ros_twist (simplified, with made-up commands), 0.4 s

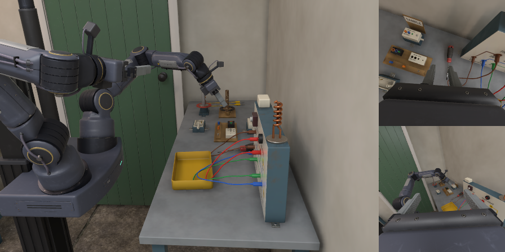R 329 -203 486, 32 94 -13, 94 -33 -12, 110. L 575 335 218, 54 10 -84, 22 -97 3, 32. Base. Camera 574 -1003 625, -11 93 -36, 99 9 -5

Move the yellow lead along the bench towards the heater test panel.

right_twist: {linear: {x: 0.000, y: 0.001, z: 0.000}, angular: {x: 0.00, y: 0.00, z: 0.00}}
right_gripper: {position: 0.110}
left_twist: {linear: {x: -0.088, y: 0.216, z: 0.031}, angular: {x: -0.07, y: 0.09, z: 0.66}}
left_gripper: {position: 0.035}
cmd_vel: {linear: {x: 0.000, y: 0.000}, angular: {z: 0.000}}
